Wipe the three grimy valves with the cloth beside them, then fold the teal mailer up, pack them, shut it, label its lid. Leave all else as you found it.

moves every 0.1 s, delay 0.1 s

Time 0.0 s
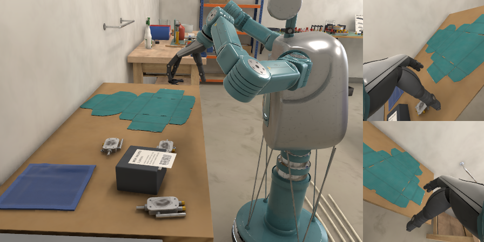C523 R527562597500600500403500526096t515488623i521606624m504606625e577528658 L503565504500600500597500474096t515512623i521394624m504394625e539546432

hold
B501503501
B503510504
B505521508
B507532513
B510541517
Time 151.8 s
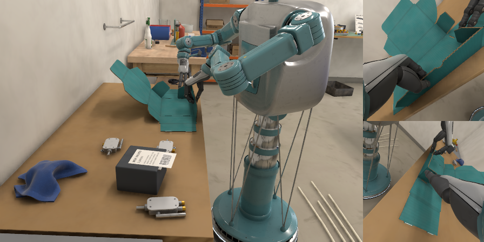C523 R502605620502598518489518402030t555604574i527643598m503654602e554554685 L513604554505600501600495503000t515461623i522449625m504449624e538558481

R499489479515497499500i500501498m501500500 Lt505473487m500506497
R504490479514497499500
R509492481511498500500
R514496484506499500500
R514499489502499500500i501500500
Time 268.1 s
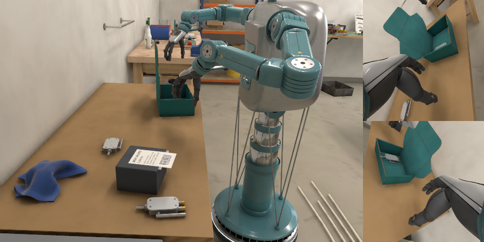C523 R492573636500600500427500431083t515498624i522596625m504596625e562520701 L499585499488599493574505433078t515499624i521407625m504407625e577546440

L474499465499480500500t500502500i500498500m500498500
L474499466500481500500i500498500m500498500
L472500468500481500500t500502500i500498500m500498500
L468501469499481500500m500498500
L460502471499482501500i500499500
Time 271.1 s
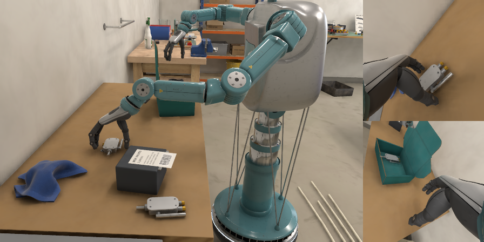C523 R492573636500600500427500431083t515498624i522596625m504596625e562520701 L441613464496599486600505504085t515503624i521404625m504403626e539563471

Lt500495500i500503500m500502500
Lt500490500i500509500m500508500
Lt500486500i500512500m500512500
Lt500487500i500512500m500512500
Lt500487500i500512500m500512500
Lt500488500i500512500m500512500
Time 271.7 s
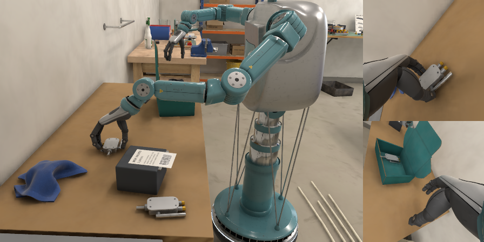C523 R492573636500600500427500431083t515498624i522596625m504596625e562520701 L441613464496599486600505504052t515486624i521420625m504419626e539563471

Lt500502500i500512500m500512500
Lt501498500i500503500m500501499
Lt501486498i499507498m500502498
Lt502472494i499513496m500504497
Lt503470493i499516496m500507498
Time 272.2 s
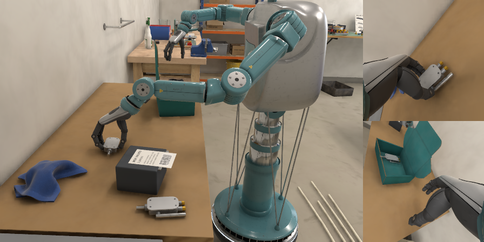C523 R492573636500600500427500431083t515498624i522596625m504596625e562520701 L441612464496599486600504504040t514481624i521427625m504425624e539563471

Lt503470492i499520495m500511498
hold
Lt504470492i500520495m500510498
Lt504469491
hold
L500501500
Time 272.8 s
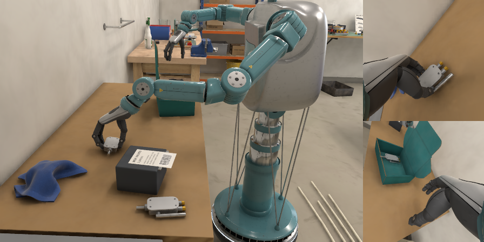C523 R492573636500600500427500431083t515498624i522596625m504596625e562520701 L441612464496599486600504504038t514480624i521428625m504427625e539563471

L500498500
L500493499
L499485500
L499478500500500500500
L500476500
L500477500
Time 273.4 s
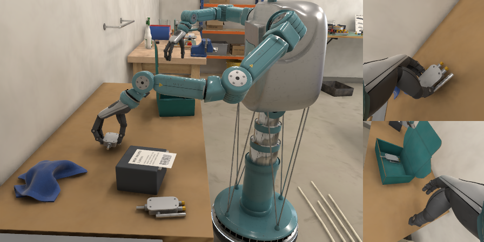C523 R492573636500600500427500431083t515498624i522596625m504596625e562520701 L441604464496599486600504504038t514480624i521428625m504427625e539561469

L500485500
hold
hold
hold
L503478501
L508460504
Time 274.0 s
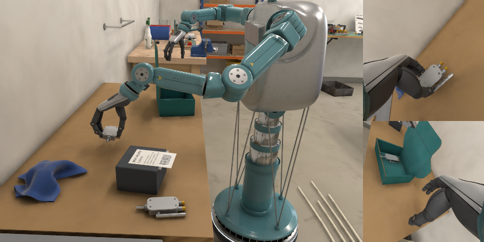C523 R492573636500600500427500431083t515498624i522596625m504596625e562520701 L441601464497599486600504504038t514480624i521428625m504427625e539559467

L522462510
L537479517
L546491520
L549496522e537504477
L550499522
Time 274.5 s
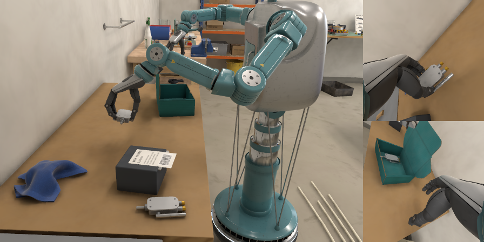C523 R492573636500600500427500431083t515498624i522596625m504596625e562520701 L460587471496599485600505504038t515480624i521428625m504427625e552560457

L550499523
L549499523
L547499523500501499500
L538499521500506499500
L527500519501512499500
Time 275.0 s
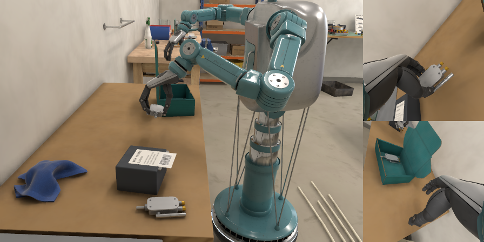C523 R492573636500600500427500431083t515498624i522596625m504596625e562520701 L484586482495599485600505500038t515480624i521428625m504427625e568558448

L518500515501517499500
L514500513500519499500
L512500513500520500500
L511499514501520500500
L510499514501520500500
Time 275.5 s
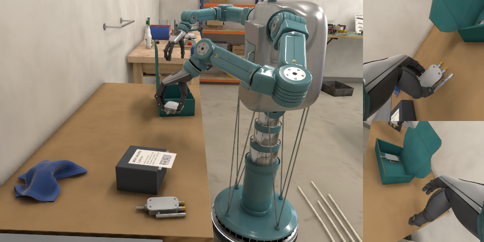C523 R492573636500600500427500431083t515498624i522596625m504596625e562520701 L492586490491599488594504467038t515480624i521428625m504427625e575551443

L510500514500520500500
L511500514500520500500
L511499514500520500500
L510499513500520500500
L510500513500520499500
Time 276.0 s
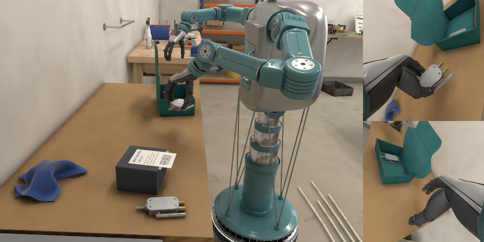C523 R492573636500600500427500431083t515498624i522596625m504596625e562520701 L497586496487599491579504439038t515480624i521428625m504427625e577546440

L511500514501520499500
L511500514501520500500
L511499514500520500500
L510499513500521500500
L509500514500521500500
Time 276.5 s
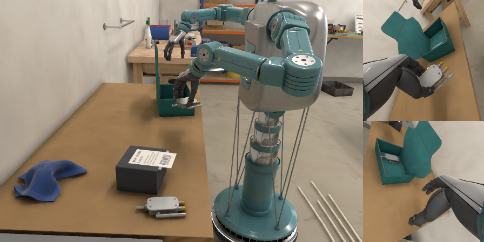C523 R492573636500600500427500431083t515498624i522596625m504596625e562520701 L503586504485599497548504412038t515480624i521428625m504427625e576545440

L509500514500520500500
L508499514500520499500
L506500515500519499500
L503500524500515500500
L500500535500509500500
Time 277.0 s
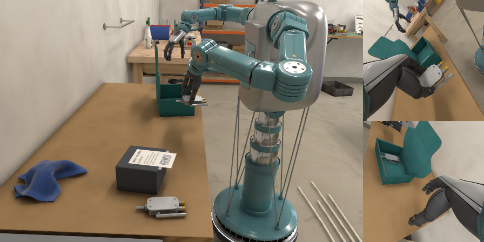C523 R492573636500600500427500431083t515498624i522596625m504596625e562520701 L506587511485599501518504402038t515480624i521428625m504427625e569552445

L494500544500504500500
L488500549
L486500551
L485500552
L485500552
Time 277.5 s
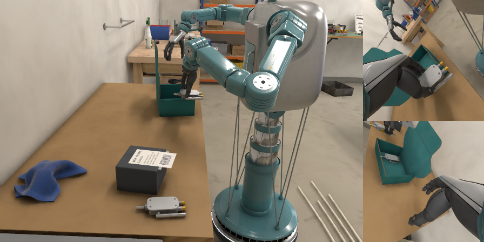C523 R492573636500600500427500431083t515498624i522596625m504596625e562520701 L502587538485599502513504401038t515480624i521428625m504427625e551565461

L485499551
L486499551
L486500551
L486500551
L485502550
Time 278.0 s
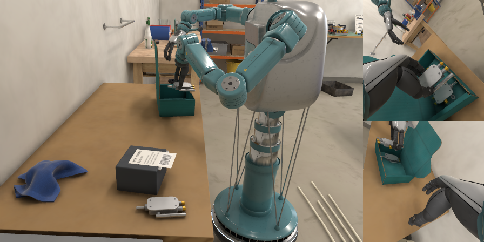C523 R492573636500600500427500431083t515498624i522596625m504596625e562520701 L495587565486599502513504401038t515480624i521428625m504427625e536569484

L482509543
L481519533
L485532518
L492541505
L498541499
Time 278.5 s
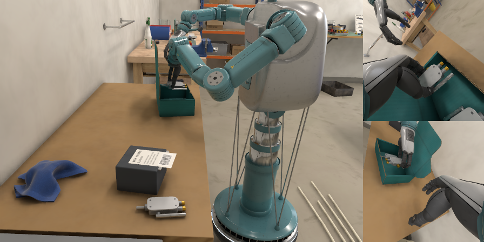C523 R491573636500600500427500431083t515498624i522596625m504596625e562520701 L488597580485599502513504401038t515480624i521428625m504427625e533572498

L500533498
L500524499
L500518499t503477494i499515497m501507498
L500510499t501492499i500505500m500502500
Lt500501500i500499500m500499500
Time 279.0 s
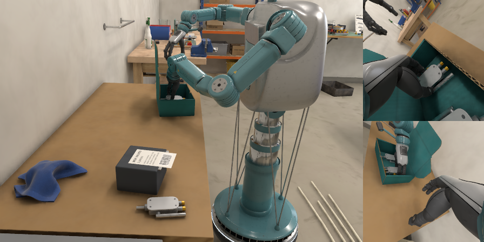C523 R492573636500600500427500431083t515498624i522596625m504596625e562520701 L488611580485599502513504401039t515480624i521427625m504427625e537575498

L500502500t500501500i500499500
Lt500502500i500499500m500499500
Lt500502500i500498500m500498500
Lt500507500i500494500m500494500
Lt501509500i500491500m500491500
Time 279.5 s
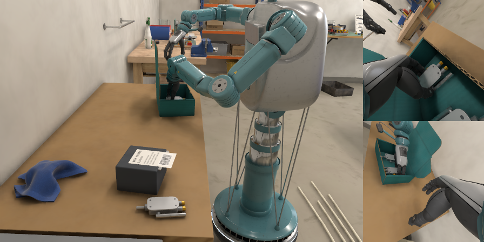C523 R492573636500600500427500431083t515498624i522596625m504596625e562520701 L488612580485599502513504401046t514484624i521424625m504423625e537575498

Li500495500m500493500
Lm500497500
L500497500t500499500m500501500
L500483500
L500468500t500501500i500497500m500499500
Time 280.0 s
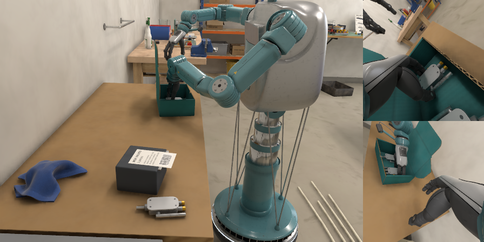C523 R492573636500600500427500431083t515498624i522596625m504596625e562520701 L488609580485599502513504401057t515490624i521418625m504418625e536575497

L503461500t500501500m500498500
L507461501t500502500
L511461502t500507500i500493500m500493500
L513465502
L509478502
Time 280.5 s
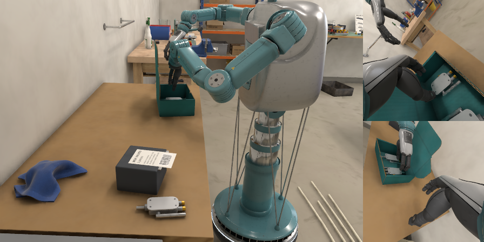C523 R492573636500600500427500431083t515498624i522596625m504596625e562520701 L492589580485599502513504401069t515495624i521411626m504411625e531569497

hold
Lm500499500
hold
hold
L505499483501493498500
